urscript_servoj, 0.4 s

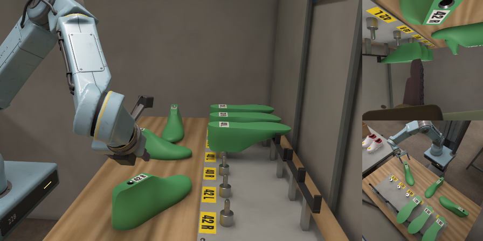R joints -7 39 -47 106 35 107 -4, 541 -79 159, 20 70 -68, -98 20 -7, 72. Torso joints 477. Base. Camera 689 -705 433, -10 95 -29, 99 10 0
servoj([-0.1175, 0.6853, -0.8276, 1.8424, 0.6174, 1.8606, -0.0712])
rq_move(1)
set_torso([0.477])
set_base([0.000, 0.000, 0.0000])

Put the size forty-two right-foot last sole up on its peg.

servoj([0.0621, 0.7417, -0.7359, 2.0103, 0.8414, 1.9749, -0.1696])
rq_move(0)
set_base([0.000, 0.000, 0.0001])
